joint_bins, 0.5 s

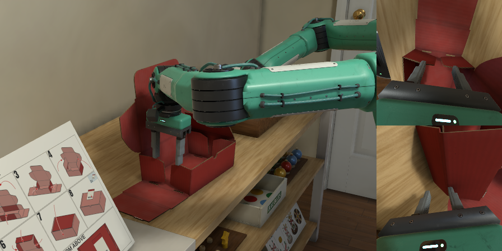R joints 79 34 -98 109 -133 48 -74, 615 -19 89, 49 44 -75, 12 82 56, 42. L joints 88 44 -99 94 87 -79 -47, 621 239 90, 2 0 -100, 99 -14 2, 63. Torso joints 599. Base. Camera 19 1403 664, 40 -85 -35, -90 -43 2

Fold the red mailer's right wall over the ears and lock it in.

130 105 125 114 118 141 138 98 128 128 128 128 128 128 128 149 128 128 128 128
